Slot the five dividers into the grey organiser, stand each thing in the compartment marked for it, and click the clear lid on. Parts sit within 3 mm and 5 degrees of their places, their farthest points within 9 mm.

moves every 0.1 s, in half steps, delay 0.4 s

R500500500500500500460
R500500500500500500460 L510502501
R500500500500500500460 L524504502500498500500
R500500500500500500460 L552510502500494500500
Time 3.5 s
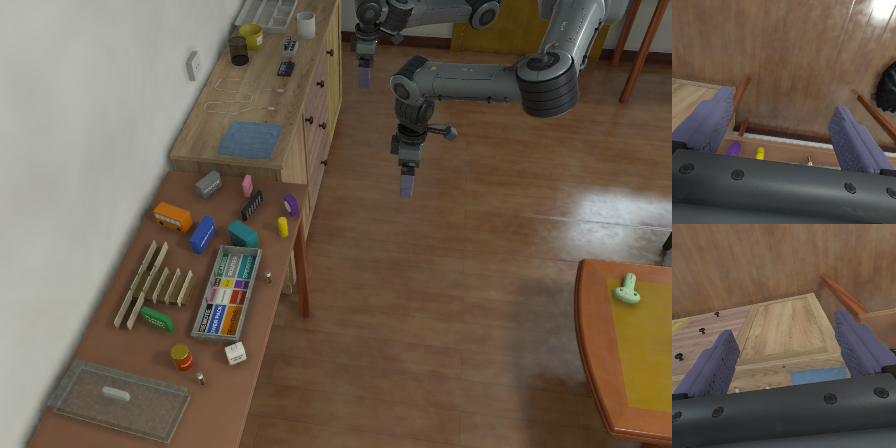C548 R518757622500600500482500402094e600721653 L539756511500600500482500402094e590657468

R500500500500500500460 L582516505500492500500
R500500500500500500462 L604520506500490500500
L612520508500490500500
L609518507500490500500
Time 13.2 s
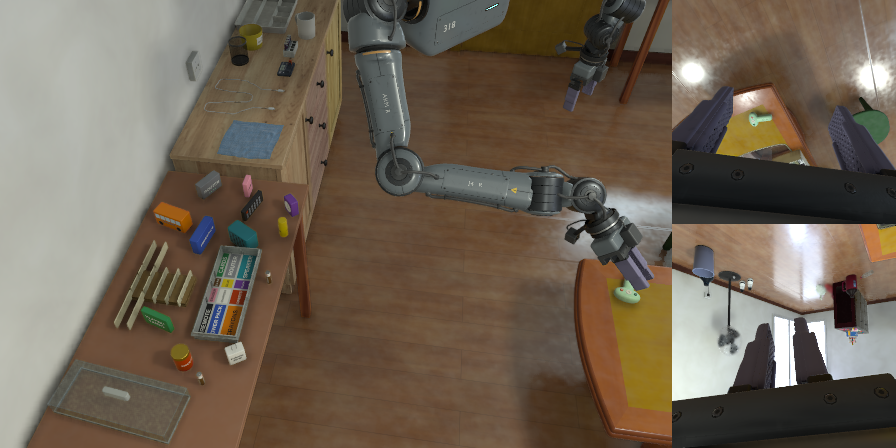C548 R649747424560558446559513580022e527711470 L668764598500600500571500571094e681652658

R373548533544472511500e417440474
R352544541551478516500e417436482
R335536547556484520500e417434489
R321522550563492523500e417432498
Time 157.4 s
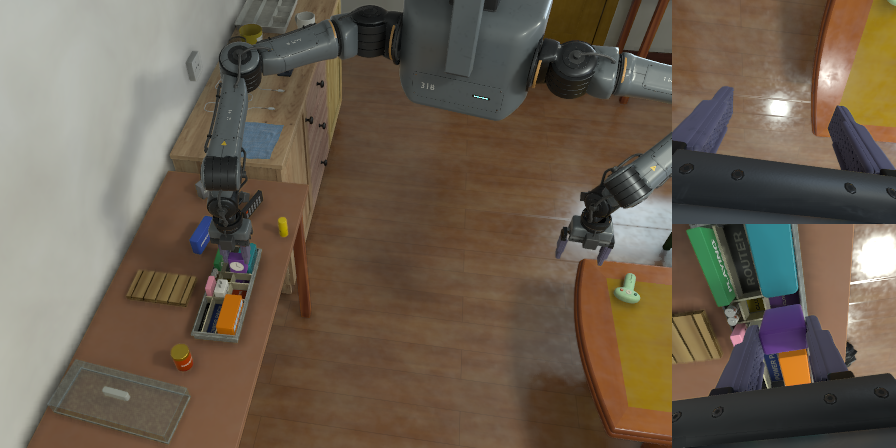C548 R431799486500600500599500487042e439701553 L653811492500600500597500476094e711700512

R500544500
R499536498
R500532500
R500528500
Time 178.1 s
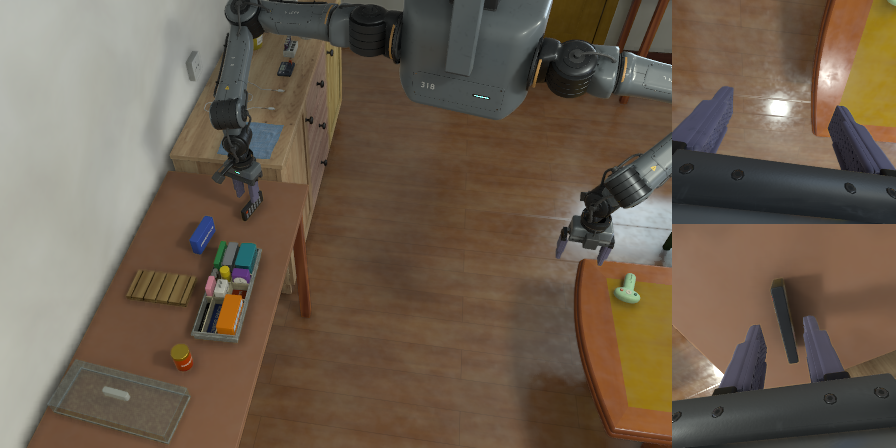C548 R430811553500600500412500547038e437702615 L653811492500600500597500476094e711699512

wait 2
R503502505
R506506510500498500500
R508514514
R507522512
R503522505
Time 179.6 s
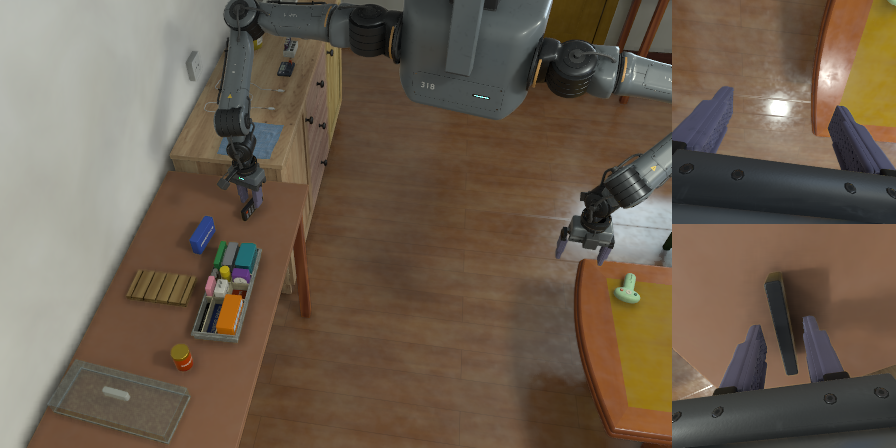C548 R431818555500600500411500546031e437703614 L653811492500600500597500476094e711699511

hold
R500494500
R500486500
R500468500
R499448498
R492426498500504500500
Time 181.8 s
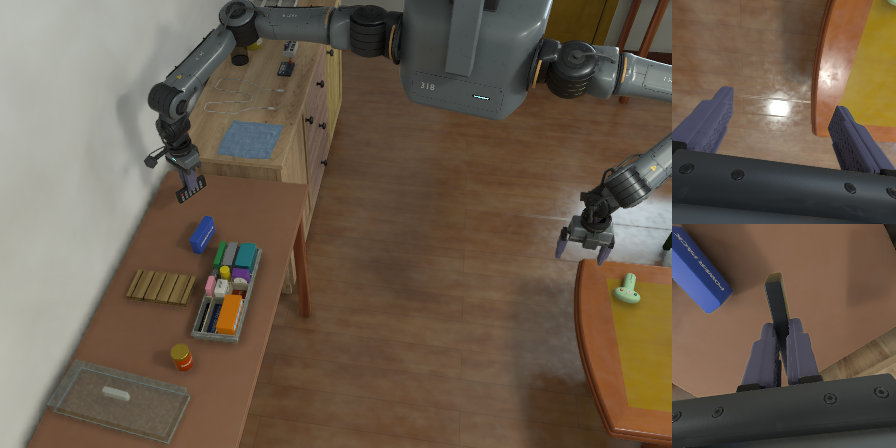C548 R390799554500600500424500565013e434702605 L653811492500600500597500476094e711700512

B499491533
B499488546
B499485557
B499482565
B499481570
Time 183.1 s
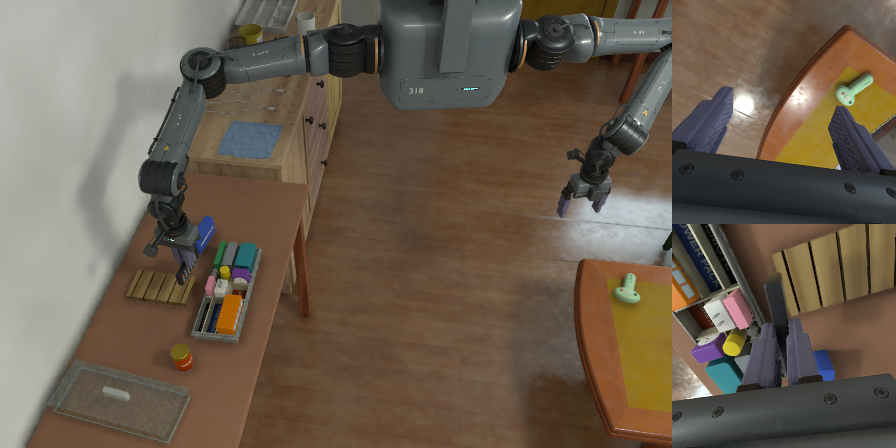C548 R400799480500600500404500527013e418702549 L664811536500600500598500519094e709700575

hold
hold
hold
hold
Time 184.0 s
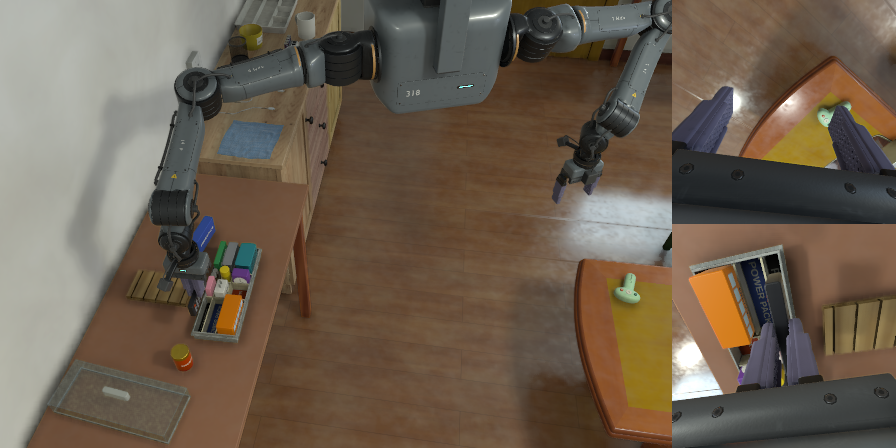C548 R408799461500600500401500515013e418702528 L663811549500600500595500531094e702700597

R501544495
R501546497
R500540500
R500532500
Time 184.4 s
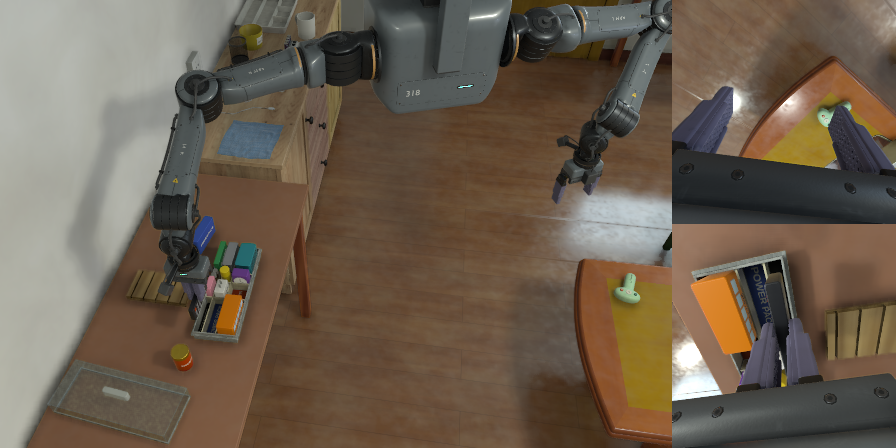C548 R409802459500600500401500514013e419702525 L663811549500600500595500531094e702700597

R500528500
R500526500
R501518502
R500510500
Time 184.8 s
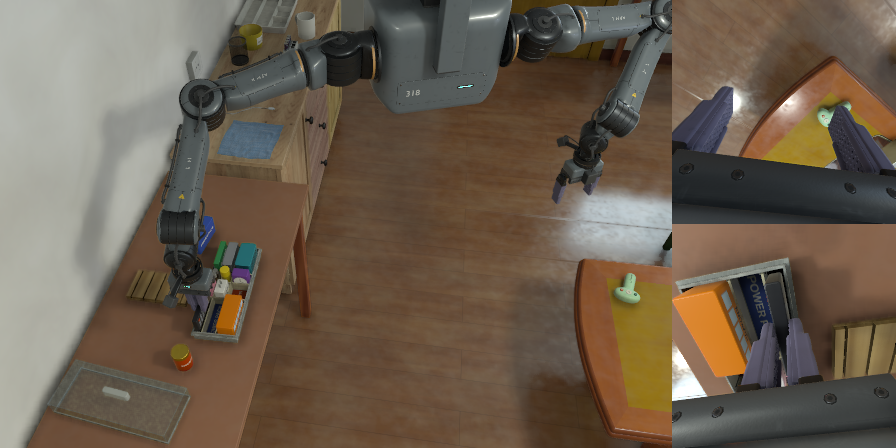C548 R409811458500600500401500514013e421705521 L663811549500600500595500531094e702700597

hold
hold
R500500500
hold
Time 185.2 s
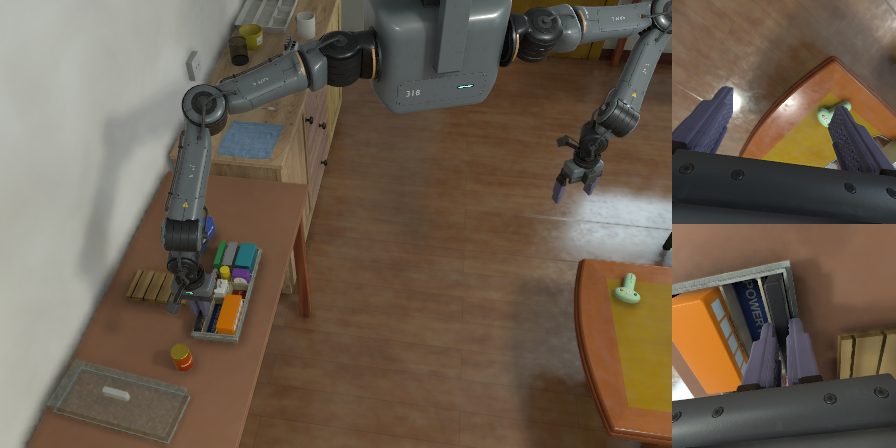C548 R409817458500600500401500514013e422707519 L663811549500600500595500531094e702700597

hold
hold
hold
R499500503
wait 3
R500500500500500500514
hold
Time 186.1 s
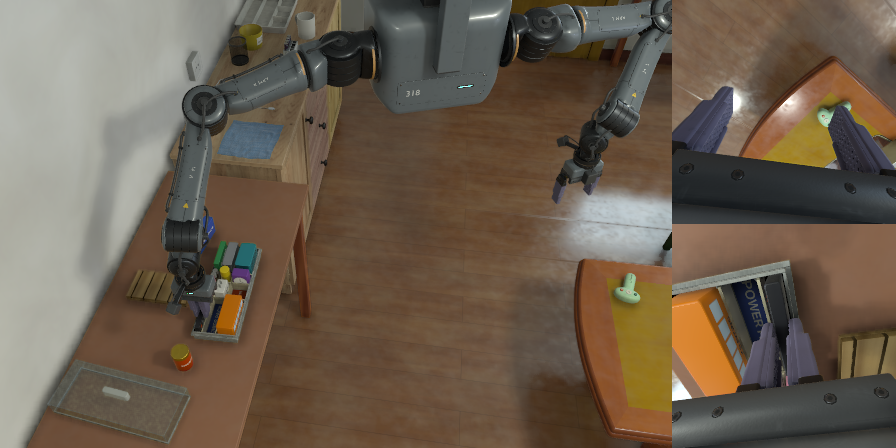C548 R409818459500600500401500514013e422707519 L663811549500600500595500531094e702700597

hold
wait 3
R500498500
R500492500
R500476500
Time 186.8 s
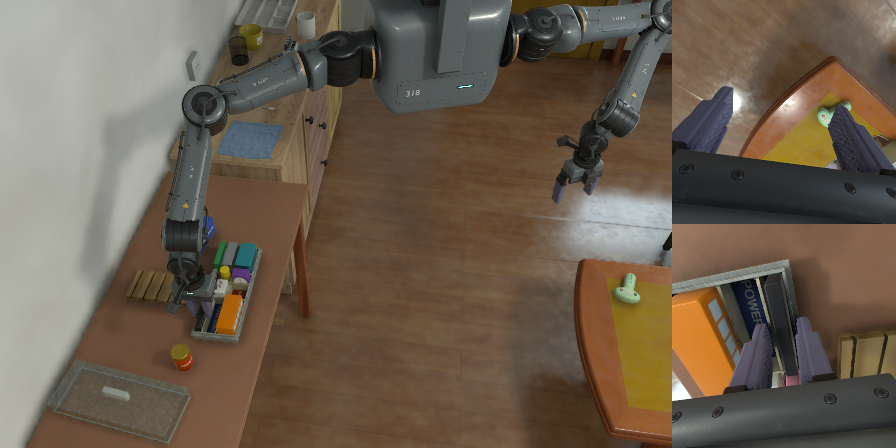C548 R409818459500600500401500514027e422707519 L663811549500600500595500531094e702700597

R500458500
R497444511501504502524
R494436534501506502500
R488448563500508500500
R482476595502508499500
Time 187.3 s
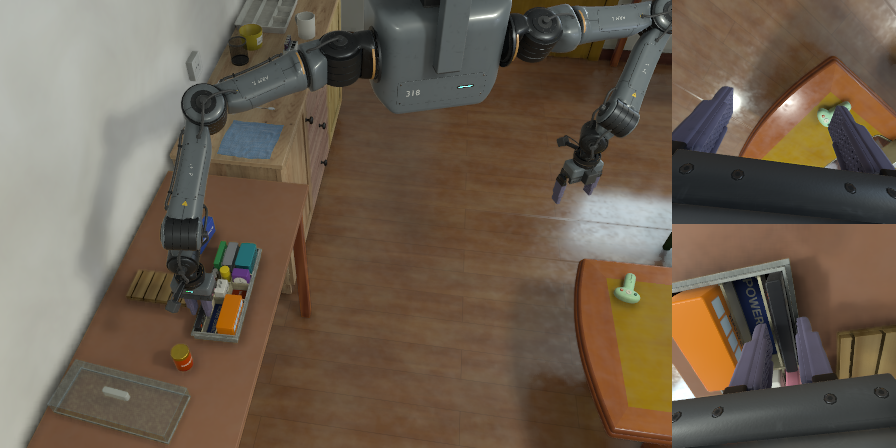C548 R409815459500600500401500514027e422706520 L663811549500600500595500531094e702700597

R479496610502508499500
R480502612499508498500e483498608
R481500613499508498500e489502611
R483500612500508500500e499500608
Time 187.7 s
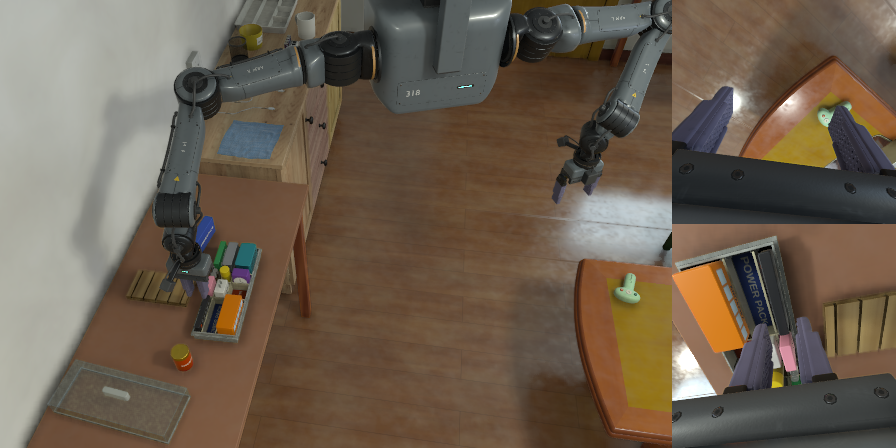C548 R408802466499600500402500518027e417702532 L663811549500600500595500531094e702700597

R480500612500508500500e506492604
R480502612502506499500e514494599
R482510603502506499500
R486524583500506500500
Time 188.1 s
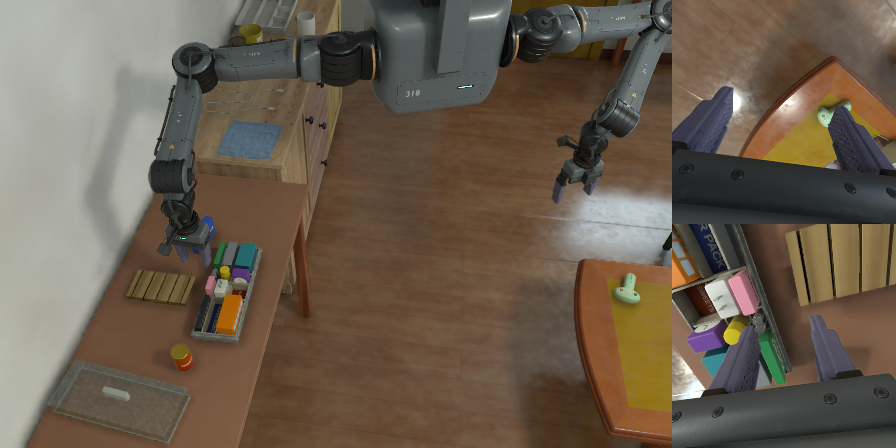C548 R403802491500600500403500524051e413701557 L663811549500600500595500531094e702700597

R489530556500506500500
R495526526
R499516505
R499508498
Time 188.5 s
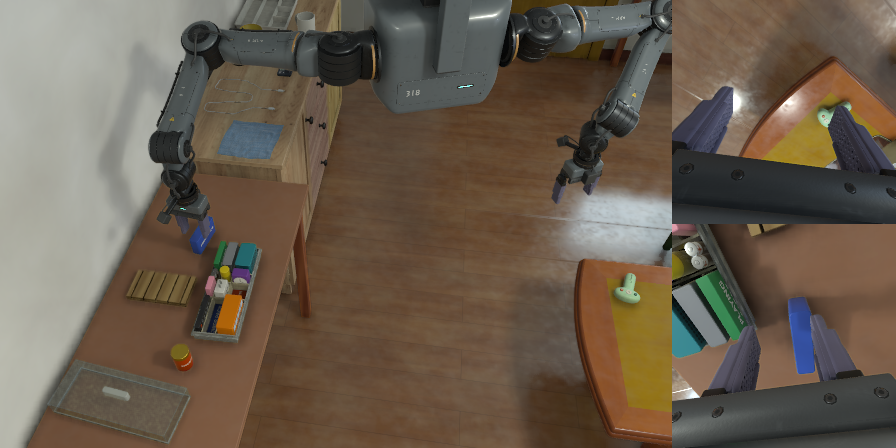C548 R399803515500600500404500529051e416700578 L663811549500600500595500531094e702700597

hold
R500500500
hold
hold
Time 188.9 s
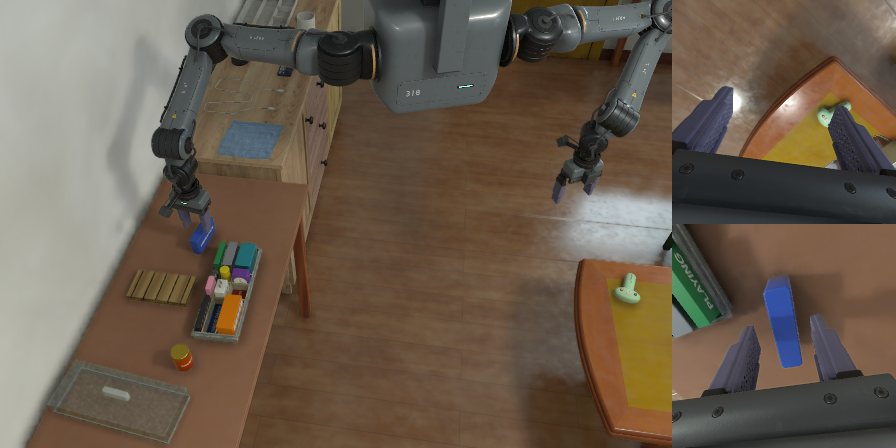C548 R398808523500600500405500531051e417700582 L663811549500600500595500531094e702700597

hold
R502502508
R505506516e504508514
R505516516
R505524509500500500472
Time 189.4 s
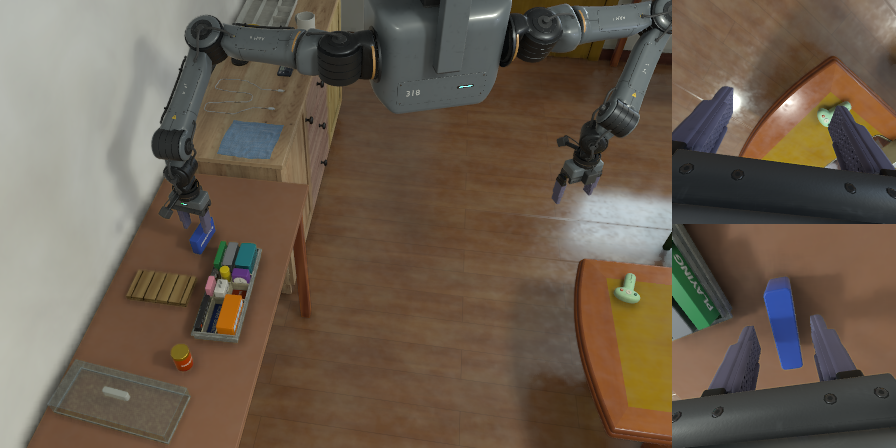C548 R398808523500600500405500531051e417700582 L663811549500600500595500531094e702700597

R502520503
R500512500
hold
hold
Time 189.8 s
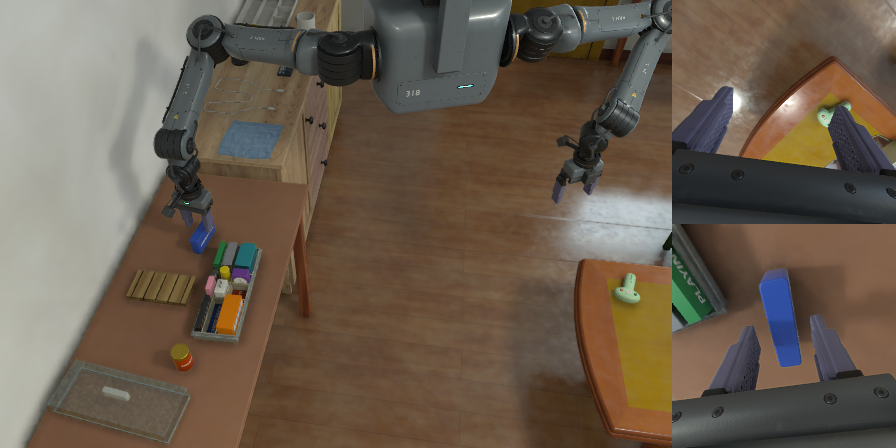C548 R399811525500600500405500531051e417701584 L663811549500600500595500531094e702700597

hold
hold
hold
R500494500
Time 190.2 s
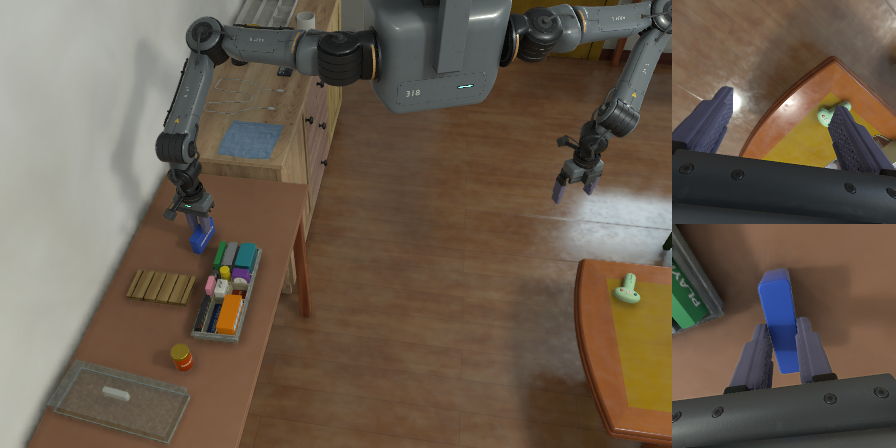C548 R399813525500600500405500531026e417702583 L663811549500600500595500531094e702700597

R500486500
R500462500
R499440498
R502418487500498500500e507480519
R506412471500494500500e501470502
R515438435500492500500e487472459
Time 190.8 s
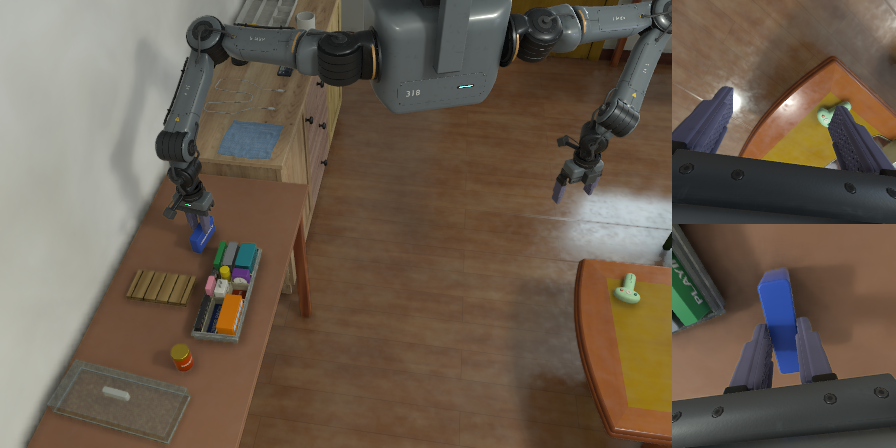C548 R399811526500600500405500531026e417701584 L663811549500600500595500531094e702700597

R524474400500492500500e477496418
R530492382500492500500e477506395
R530496382500492500500e484504391
R530498382500492500500e490508392
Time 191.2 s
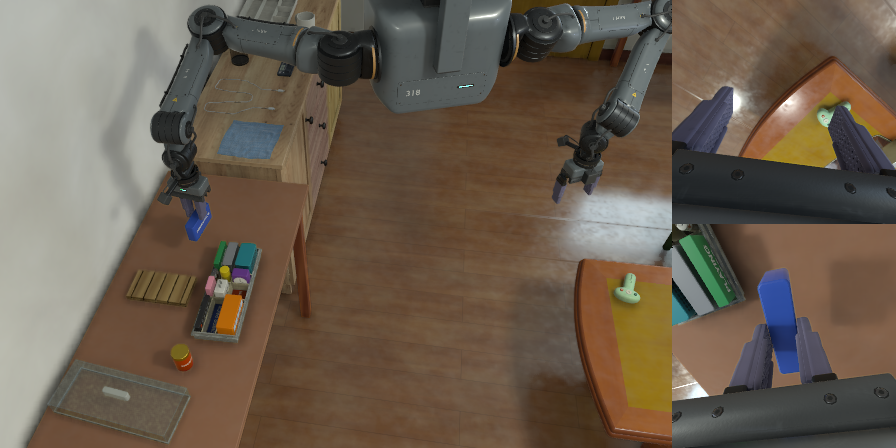C548 R400794521500600500404500529026e418696586 L663811549500600500595500531094e702700597

R531500384500492500500
R530498382498492501500
R528500383498492501500
R527498389498492501500
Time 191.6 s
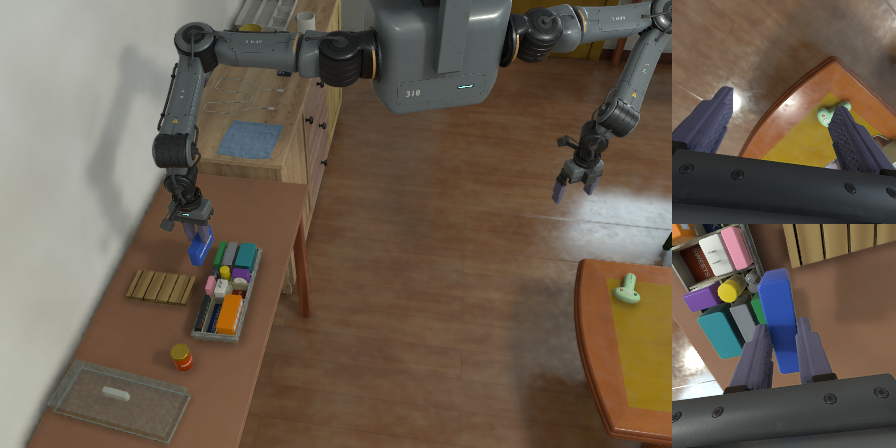C548 R406793495500600500403500523026e414695565 L663811549500600500595500531094e702700597

R525500401500492500500
R516510437
R505516474
R498512497
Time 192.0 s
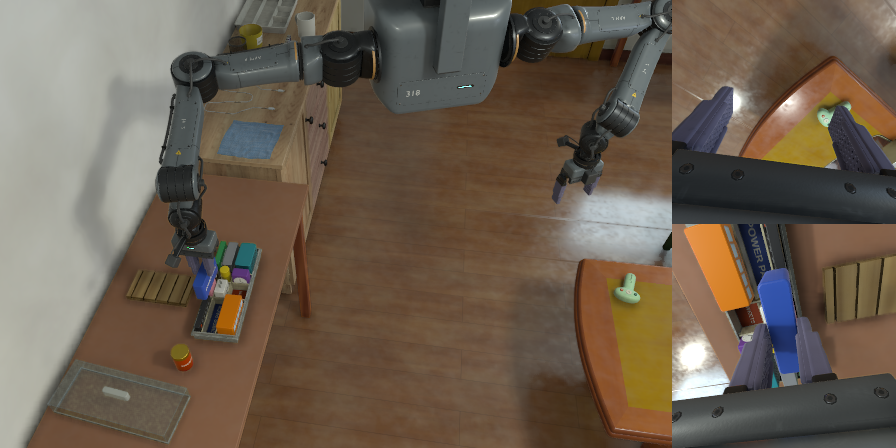C548 R413793469500600500401500517026e414700541 L663811549500600500595500531094e702700597

hold
hold
R500496500500498500500
hold
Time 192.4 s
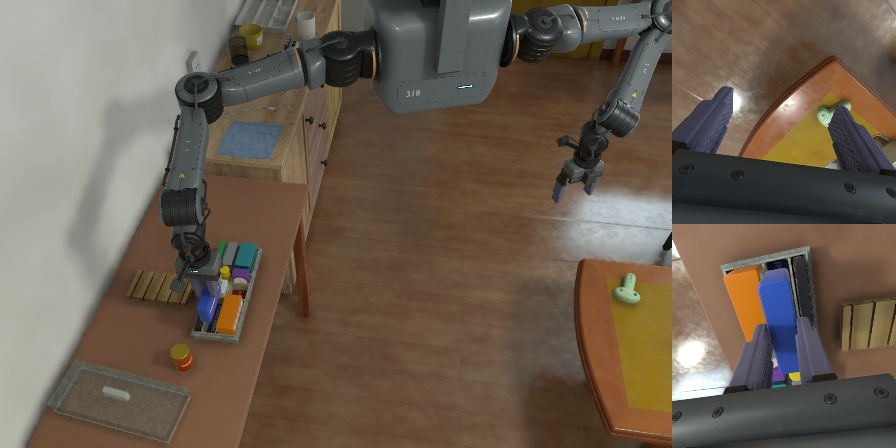C548 R416796458500600500401500514026e419704527 L663811549500600500595500531094e702700597

hold
hold
R499506498
R500516500
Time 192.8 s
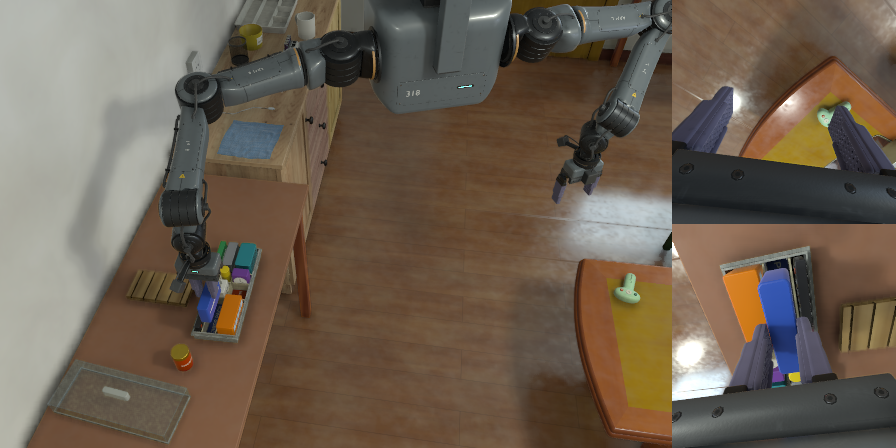C548 R416796458500600500401500513026e419704527 L663811549500600500595500531094e702700597

R500530500
R500540500
R500538500e504502491
R500532500
R498528497498500501500
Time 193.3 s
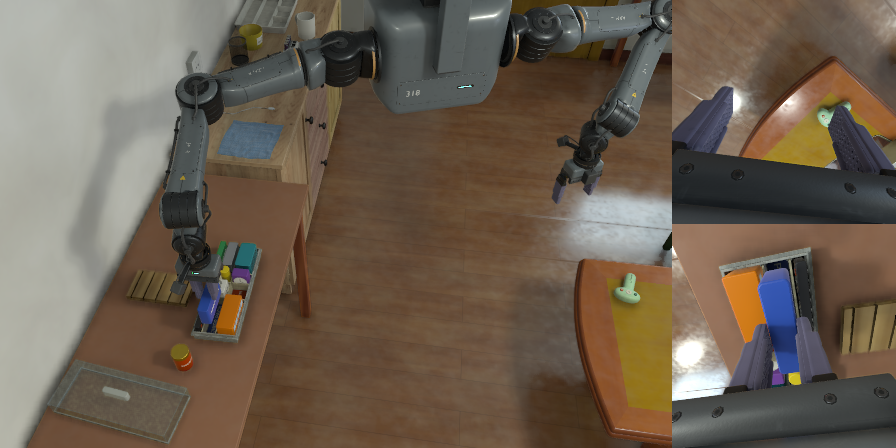C548 R416798458500600500401500513026e419704526 L663811549500600500595500531094e702700597

R499526498
R500518500
R500510500
hold
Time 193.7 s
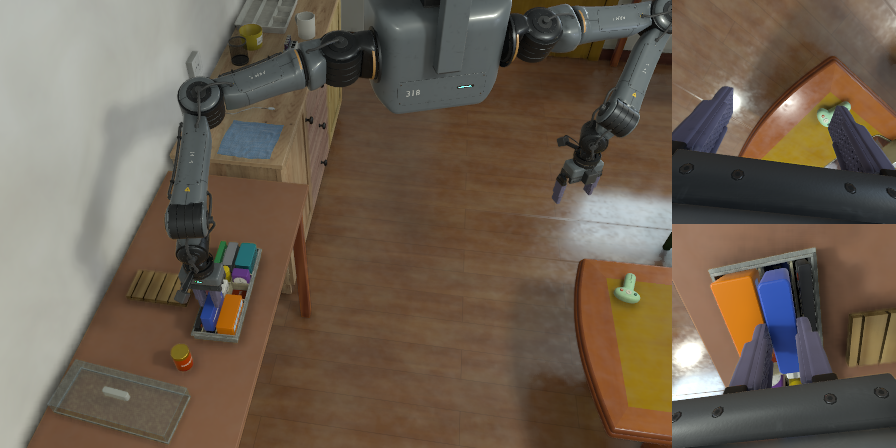C548 R416806458500600500401500513026e420705524 L663811549500600500595500531094e702700597

R499498498
hold
hold
R500500500500500500513
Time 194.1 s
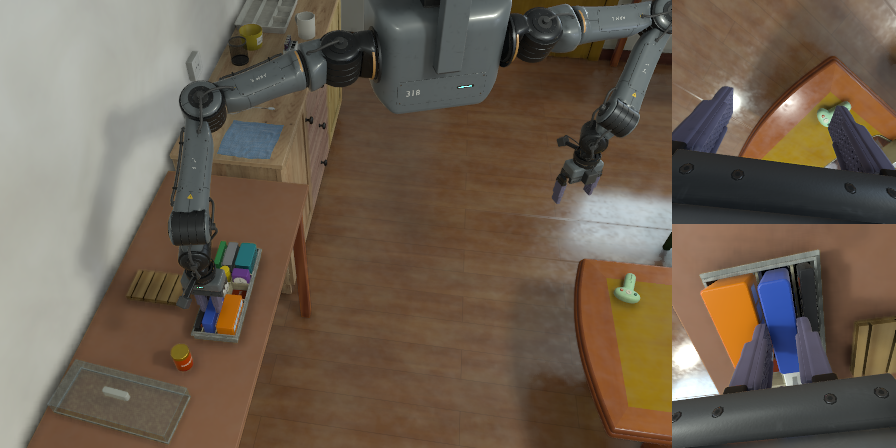C548 R416811458500600500401500513026e421707523 L663811549500600500595500531094e702700597

hold
hold
hold
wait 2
R500500500
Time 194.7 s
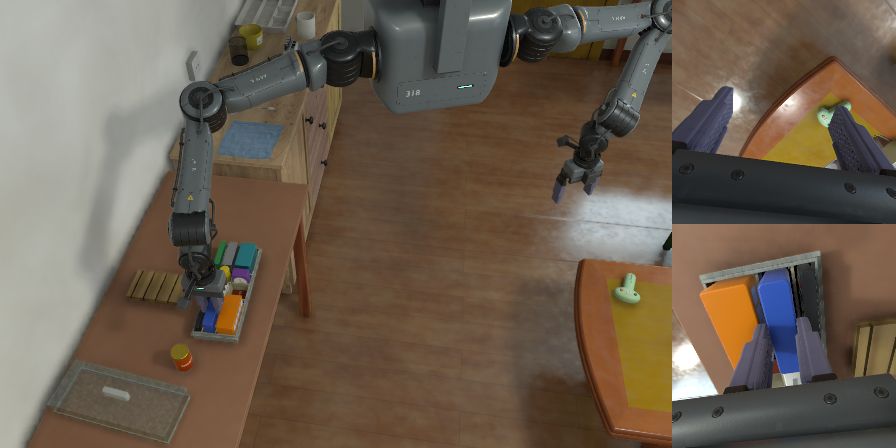C548 R416812458500600500401500513026e421707522 L663811549500600500595500531094e702700597

R500496500
R500488500500500500528
R500476500500496500500
R494464501500492500500
R468462505500480500500
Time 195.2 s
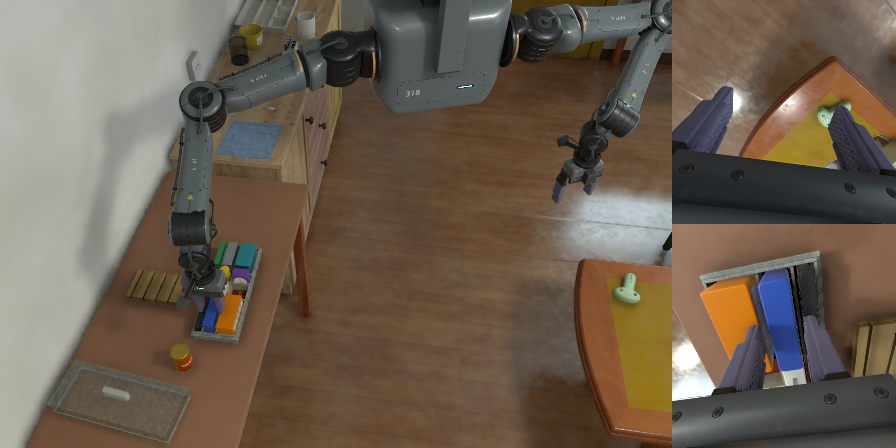C548 R416811457500600500401500513039e421707522 L663811549500600500595500531094e702700597

R436468510500470500500
R414482512500464500500
R402494511502462499500
R399500513502464499500
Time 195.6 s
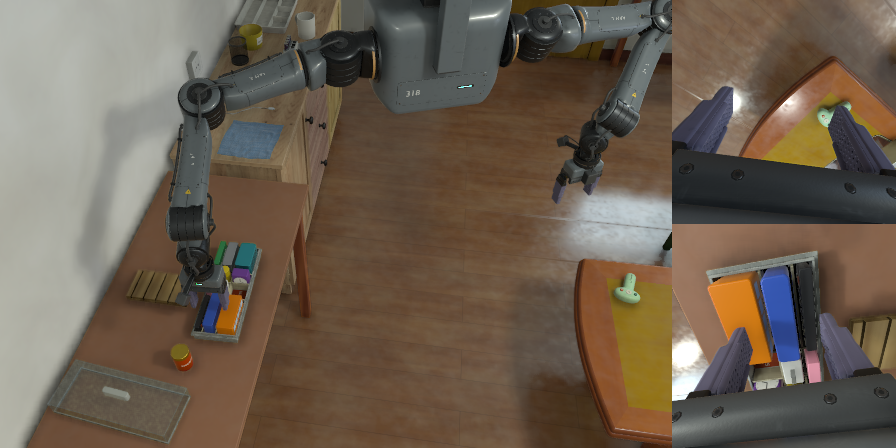C548 R416806458500600499401500510067e420705524 L663811549500600500595500531094e702700597

R399502513500464500500
R406506514498466501500
R421508512499470503500e530520445
R450512506501480502500e531514454
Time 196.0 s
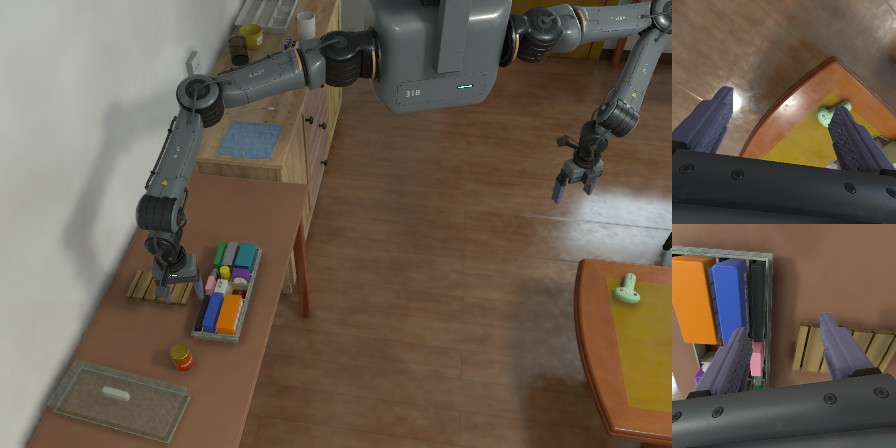C548 R398802460500600500401500484067e420705524 L663811549500600500595500531094e702700597

R481514500e518510475
R494508501499498503500e502508496
R497502502e498504504
R498502501500500500500e498498501
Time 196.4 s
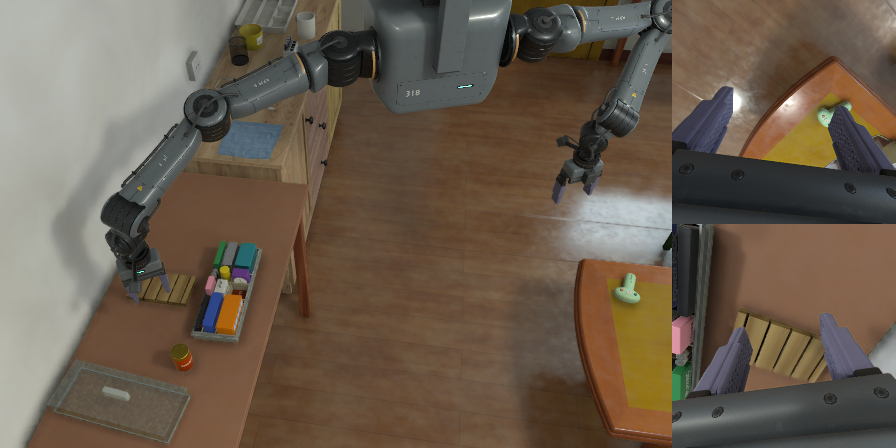C548 R378803463501600500408501460067e425709515 L663811549500600500595500531094e702700597

hold
hold
hold
B500500501
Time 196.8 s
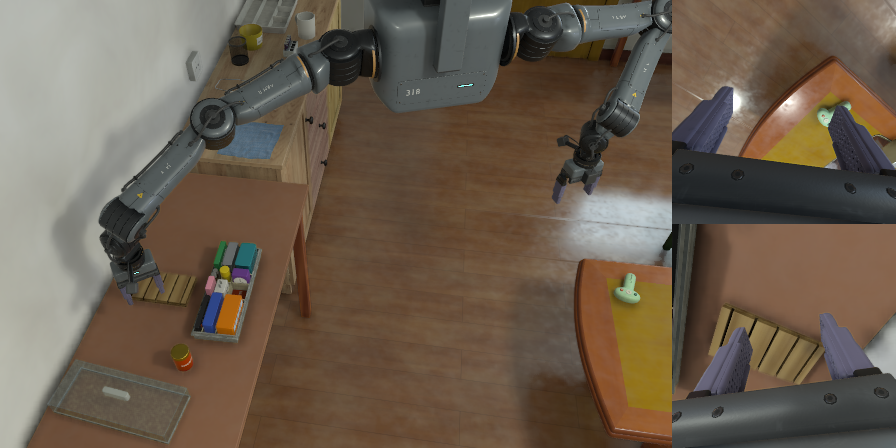C548 R375805464500600500410500456067e427711512 L663811549500600500595500531094e702699597

B500500511
B500499528
B501497545
B501496554
B501497553
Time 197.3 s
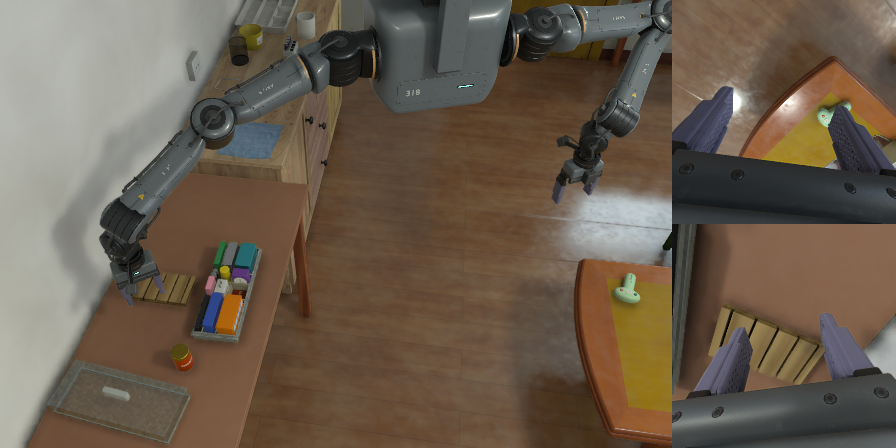C548 R375805463500600500410500456067e427710512 L663811549500600500595500531094e702700597

B501498543
B500499527
hold
hold
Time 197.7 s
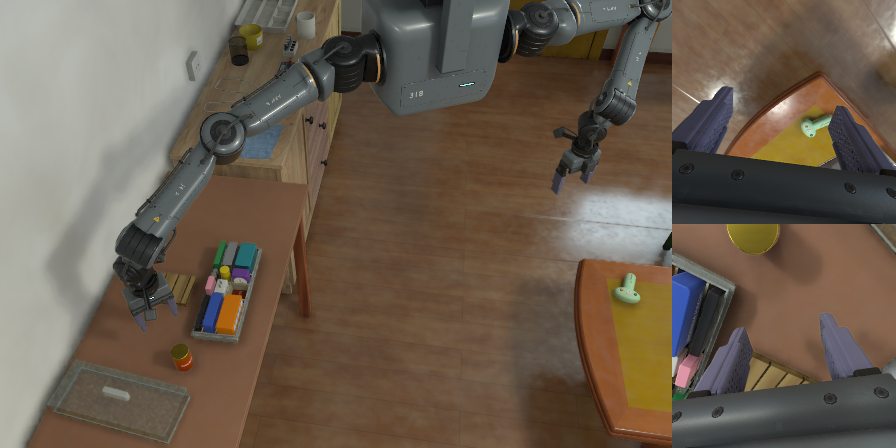C548 R390805441500600500416500446067e435710496 L665811562500600500590500543094e698700614

hold
hold
hold
hold
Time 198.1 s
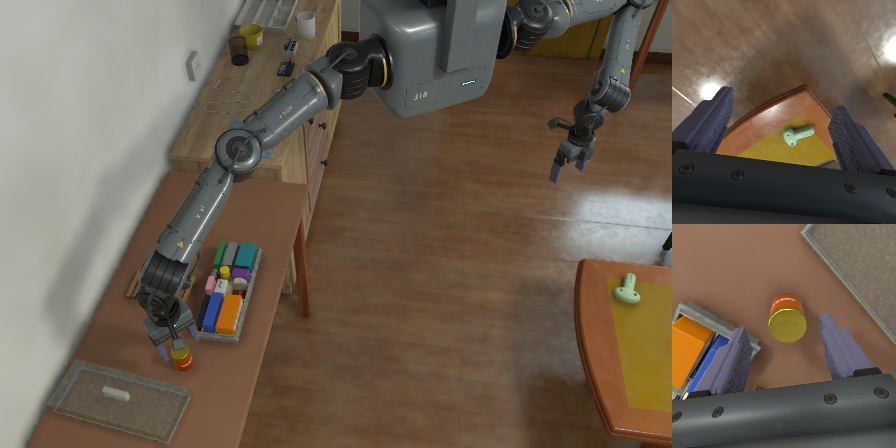C548 R402805427500600500421500438067e443710485 L665811572500600500586500551094e693700627

R498506501
R497516502
R498530501
R497540499
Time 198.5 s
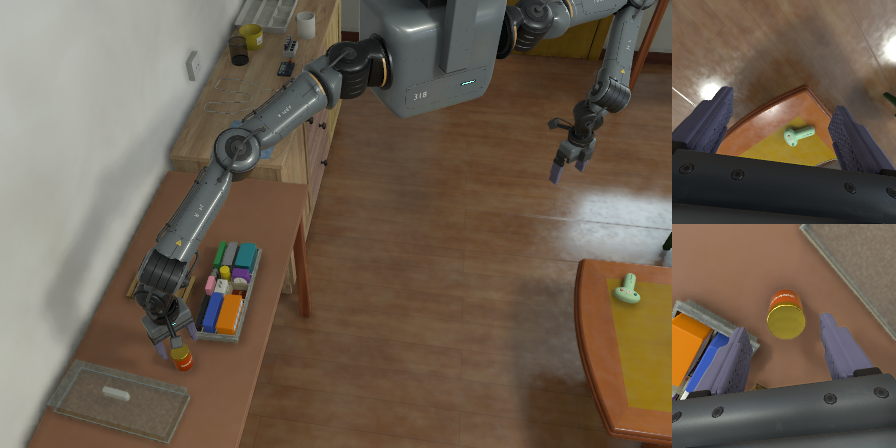C548 R402805427500600500421500438067e442710485 L665811571500600500586500550094e694700626

R500534500
R500524500500500500471
R497514499
R499508498
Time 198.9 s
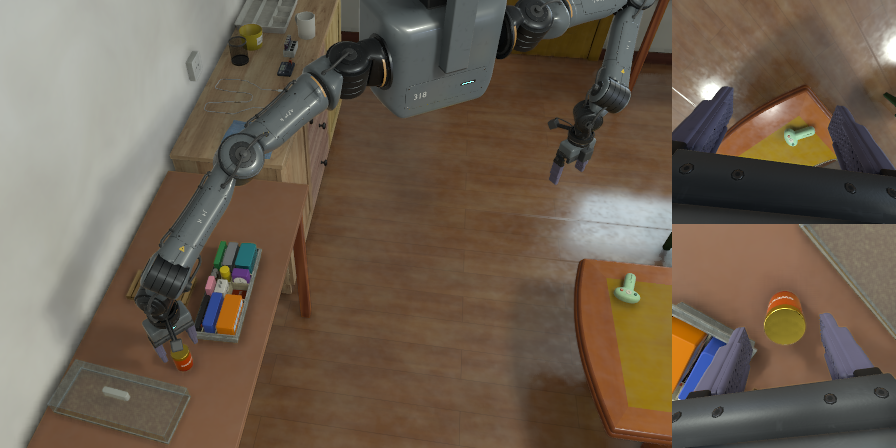C548 R401810428500600500421500439067e444713484 L665811571500600500586500550094e694700626

hold
hold
hold
hold
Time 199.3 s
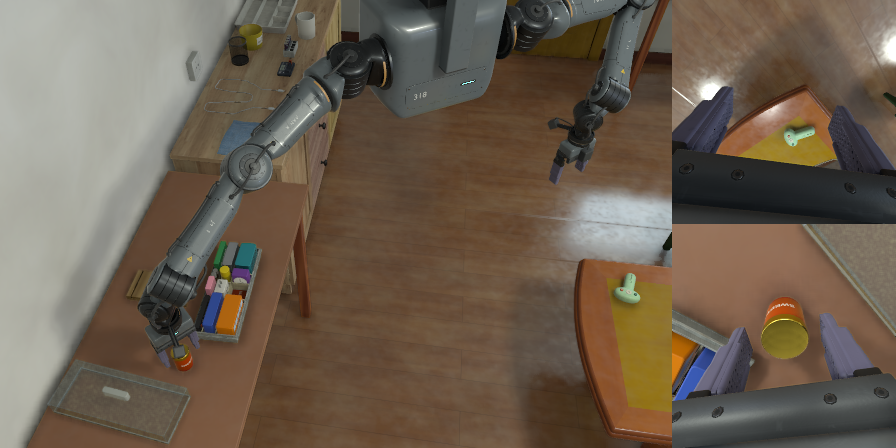C548 R401815428500600500421500438067e447718482 L665811571500600500586500550094e694700626

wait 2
R500494500
R500486500
R500466500
R501442502500504500500
R505420509500516500500
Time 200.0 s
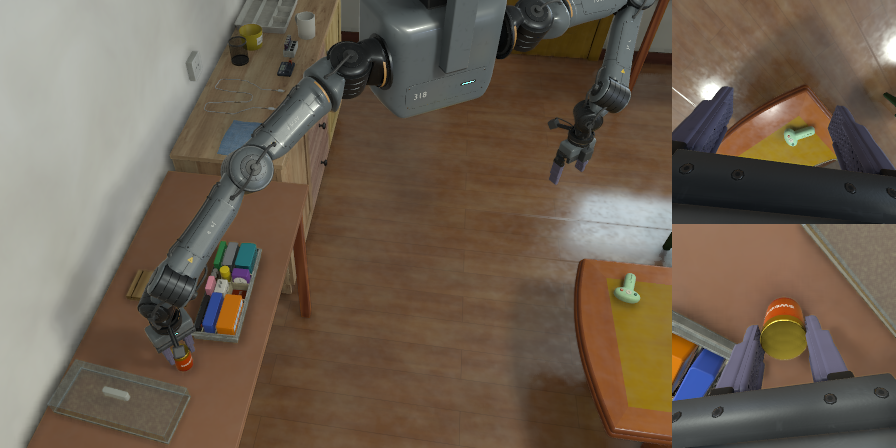C548 R401815428500600500421500438042e448718482 L665811571500600500586500550094e694700626

R512416523500526500500
R524444544502530499500
R536478560502528499500
R544492570500528500500
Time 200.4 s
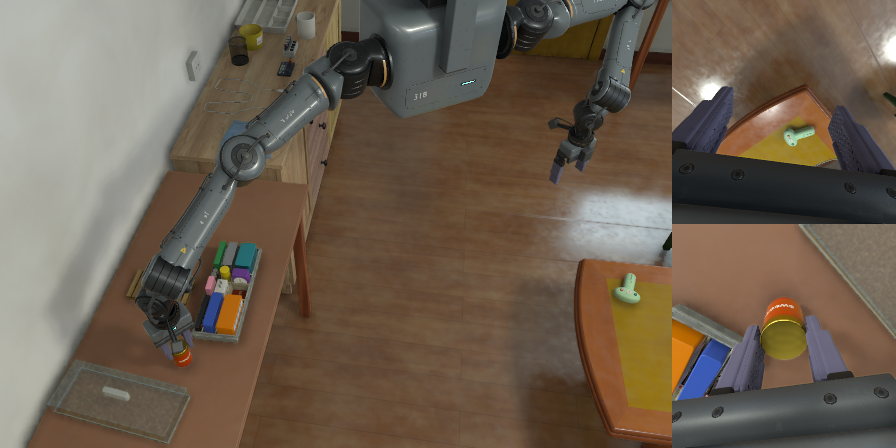C548 R401807428500600500420500440042e443712485 L666811571500600500586500550094e694700626

R550496584499534498500
R556500599501540497500
R562502605501540497500e466494604
R564502604502540499500e475488596
